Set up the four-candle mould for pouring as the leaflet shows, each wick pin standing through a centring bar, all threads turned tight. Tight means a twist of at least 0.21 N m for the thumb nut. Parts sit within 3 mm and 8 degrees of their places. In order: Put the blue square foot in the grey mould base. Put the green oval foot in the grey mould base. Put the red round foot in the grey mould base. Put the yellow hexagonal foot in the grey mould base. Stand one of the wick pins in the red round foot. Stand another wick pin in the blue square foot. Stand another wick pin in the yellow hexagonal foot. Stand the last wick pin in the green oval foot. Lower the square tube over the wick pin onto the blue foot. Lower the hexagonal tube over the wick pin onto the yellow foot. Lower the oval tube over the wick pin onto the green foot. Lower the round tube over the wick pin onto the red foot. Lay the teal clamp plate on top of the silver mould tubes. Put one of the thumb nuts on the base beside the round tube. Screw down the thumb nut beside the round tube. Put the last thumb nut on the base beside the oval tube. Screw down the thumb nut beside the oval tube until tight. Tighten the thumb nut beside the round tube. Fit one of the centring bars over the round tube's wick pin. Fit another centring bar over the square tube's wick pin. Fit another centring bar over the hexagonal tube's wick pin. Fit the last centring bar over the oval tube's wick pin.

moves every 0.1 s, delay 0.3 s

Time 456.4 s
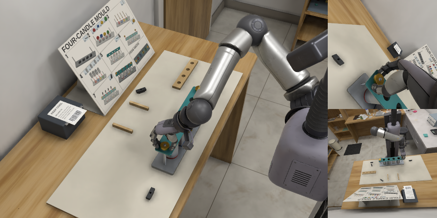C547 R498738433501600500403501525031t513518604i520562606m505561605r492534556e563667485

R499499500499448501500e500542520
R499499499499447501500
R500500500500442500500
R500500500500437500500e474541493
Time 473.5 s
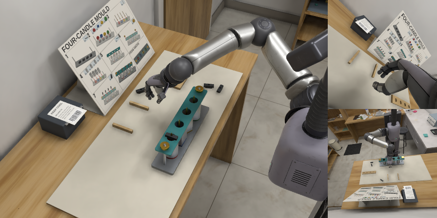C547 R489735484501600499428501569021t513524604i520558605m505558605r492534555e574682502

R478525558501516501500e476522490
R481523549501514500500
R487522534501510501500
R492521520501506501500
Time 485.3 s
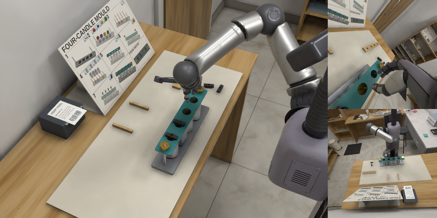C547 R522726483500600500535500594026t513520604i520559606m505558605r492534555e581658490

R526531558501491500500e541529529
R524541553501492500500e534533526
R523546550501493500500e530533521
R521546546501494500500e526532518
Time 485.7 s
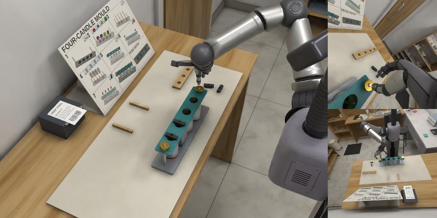C547 R532730505500600499524501597026t513520604i520559606m505558605r492534555e598664501

R519543541501494500500
R514537529
R508530517
R503519507501499500500
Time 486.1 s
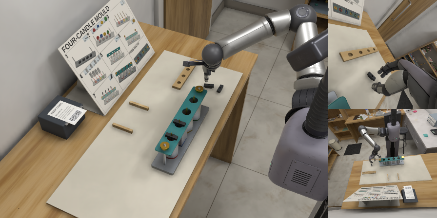C547 R539744521500600499516501599026t513520604i520559606m505558605r492534555e606673506

hold
hold
R500499499500500500500
hold
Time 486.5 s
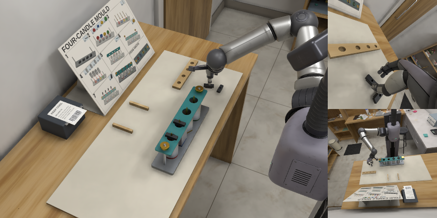C547 R543755529500600500512500599026t513520604i520559606m505558605r492534555e608679509

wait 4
R499499499
hold
hold
hold
R500505499
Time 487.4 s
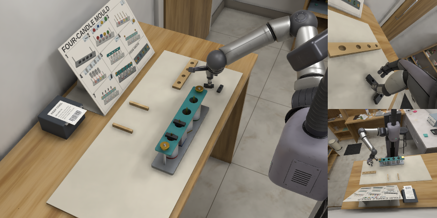C547 R543756529500600500512500599026t513520604i520559606m505558605r492534555e608679509

R500512499
R500516498
R500515498
R500510498
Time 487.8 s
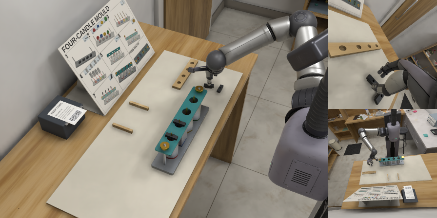C547 R542756529500600500512500599026t513520604i520559606m505558605r492534555e608679509

R500505499
hold
hold
hold
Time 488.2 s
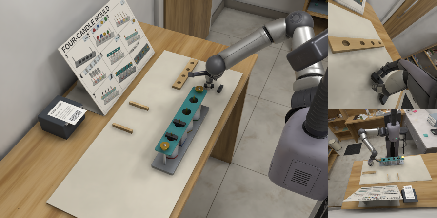C547 R542762529500600500512500599026t513520604i520559606m505558605r492534555e605680509

Rt500505500i500495500m500496500
Ri500494500m500495500
Rt500505500i500494500m500495500
Rt500504500i500494500m500495500
Rt500504500i500494500m500495500
Rt500504500m500495500
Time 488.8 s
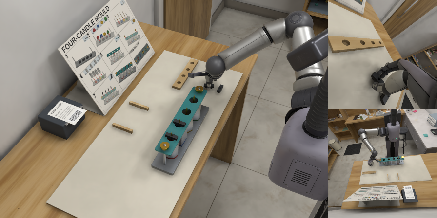C547 R542762529500600500512500599020t513523604i520555606m505555605r492534555e605680509

Rt500501500i500498500m500499500
Rt500505498i500497498m500498498
Rt501510497i499495498m500497498r500500498
Rt501512496i499495498m500495498
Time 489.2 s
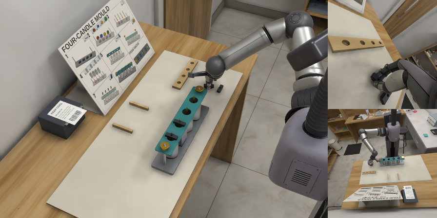C547 R542762529500600500512500599011t513526605i520549606m505550606r492534555e605680509

R500497499i499495498r500500497
R499488497i499493498
R497476493500501500500m500494498r500500498e507495498
R493463482500503500500r500500498
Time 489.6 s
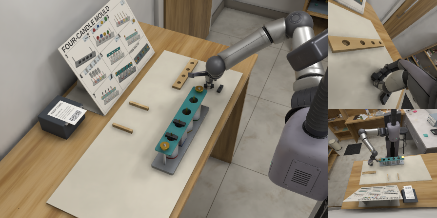C547 R542762529500600500512500599009t513528604i520549605m505550605r492534554e605680509

R487454471500505500500
R483448461500506500500i499494498r500500498
R480447454500507500500
R479448450500508500500r500500498e475469480
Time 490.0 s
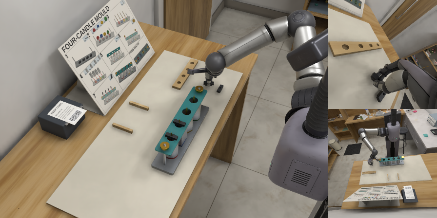C547 R541753525500600500514500599009t513528604i520548606m506549605r492534551e606676508

R477451448500509499500e470471478
R475460443500509499500
R472471438499510499500m499495497r500501499
R471484434499510500500e451481466
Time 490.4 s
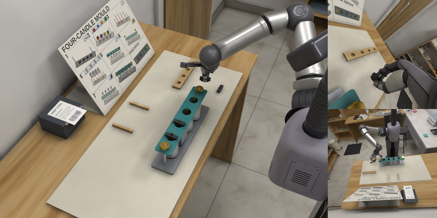C547 R534736510499600500523500597009t513528604i520548606m506549606r492534549e598665501

R471493433499511500500e449488465
R474499440500509500500e454491465
R479502449500508500500t502511497r499501499e462490463
R485508465500505500500e473493471
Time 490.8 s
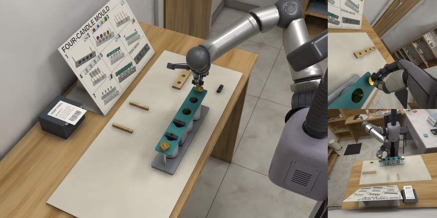C547 R526726493500600500533500595009t513528604i520548606m505549605r492535548e586659493

R492513479
R496512491499502500500
R499506497
hold
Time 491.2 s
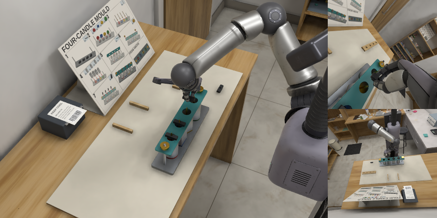C547 R518727474501600501542499591009t513528604i520548606m505549605r491536547e572655481

hold
hold
hold
R501504500500501501500
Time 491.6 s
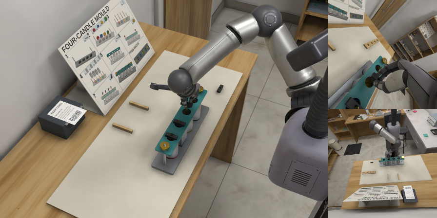C547 R517730472501600500543500590009t513528604i520548606m505549605r491536547e569656479

R501509501500503501500
R501515500
R500518500
R500518499
R500515499
